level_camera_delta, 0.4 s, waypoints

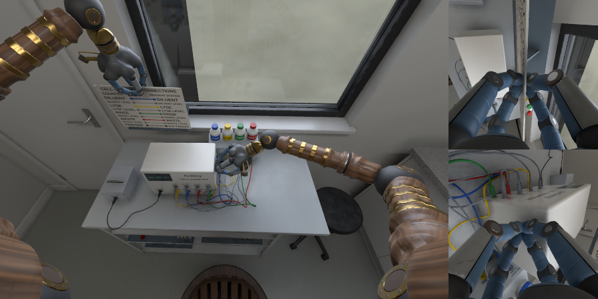R -27 730 487, -76 64 -7, -45 -45 77, 3, tips 0 -12 180, 10 -2 179, -1 10 179, -13 -1 180. L -341 394 626, 1 96 27, -69 -19 70, 2, tips 0 12 177, 10 0 178, 1 -10 178, -10 1 178. Base. Head 0 50. Camera 1755, 0 77 64, 100 0 0

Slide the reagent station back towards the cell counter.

R489500497500500500497t500502499i492516495m502499500r504501499 L500499500501500500498t505477484i459513462m491543458r534481472 B500500500
